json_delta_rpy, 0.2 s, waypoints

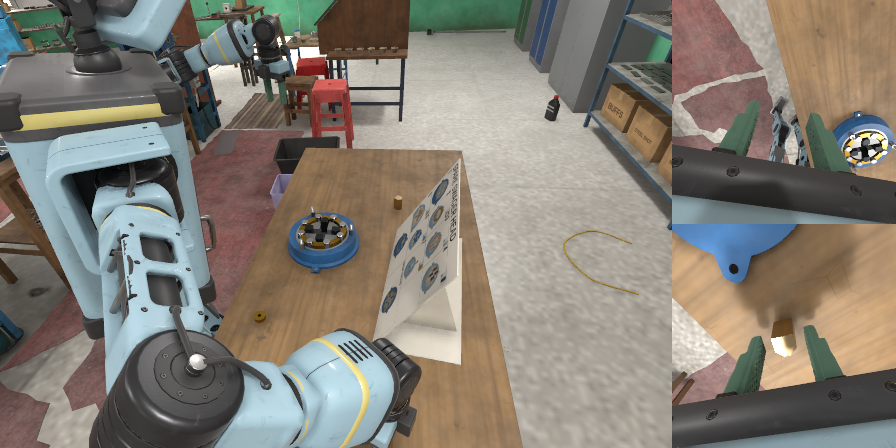R 221 -566 42, 0 0 -100, 86 50 0, 42. L 460 378 318, -1 0 -100, 38 -93 0, 50. Base. Camera 41 -794 745, 36 70 -62, 87 -50 -6

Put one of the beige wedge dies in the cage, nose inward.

{"right": {"position": {"x": 1.2, "y": -0.3, "z": -1.2}, "rotation": {"roll": 0.0, "pitch": -0.2, "yaw": 0.0}}, "left": {"position": {"x": -0.1, "y": 0.0, "z": 0.6}}, "base": {"forward": 0.0, "left": -0.1, "turn_left": 0.0}}
